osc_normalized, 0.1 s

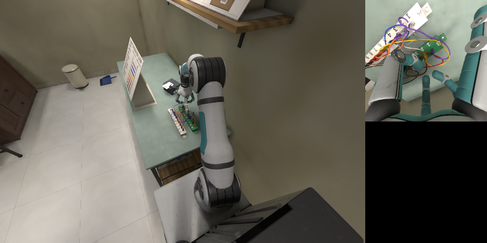R 656 -167 110, 0 0 -100, -2 -100 0, 27, tips 0 -21 133, 113 -37 129, 13 17 133, -13 17 133, -112 -36 130. Base. Head -25 51. Camera 12 154 780, 57 -27 -78, -42 -91 0

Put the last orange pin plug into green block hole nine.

[-0.001, 0.004, -0.043, -0.001, 0.002, -0.056, 0.66, 0.000, 0.000, 0.000, 0.000, 0.000, 0.000, 0.000, 0.000, 0.000, 0.000, 0.000, 0.000, 0.000, 0.000, 0.000, 0.000, 0.000, 0.000, 0.000, 0.000]
